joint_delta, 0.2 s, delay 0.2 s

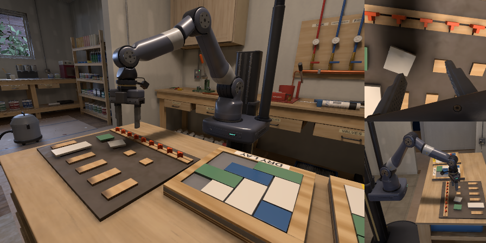R joints 13 48 64 3 66 -36, 609 -121 104, 6 3 -100, -37 93 1, 61. Torso joints 514. Base. Camera 968 419 290, -75 -61 -27, -63 77 2

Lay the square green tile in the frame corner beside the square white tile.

R595590362476569669500 B500500500
